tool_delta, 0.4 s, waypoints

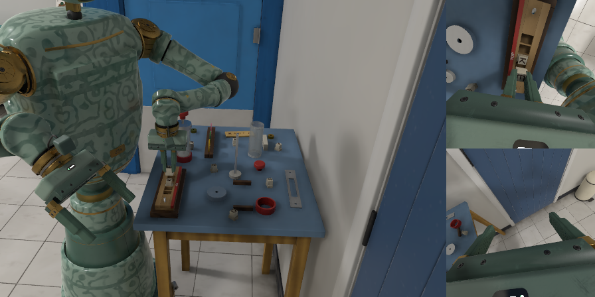R -194 450 514, 72 63 -28, -36 0 -93, 110. L -147 630 947, 0 100 -1, -100 0 3, 16. Base. Camera 717, 2 51 86, 100 -3 0

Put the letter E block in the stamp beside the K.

R500500500500500501500 L500500519500500499484 B500500500
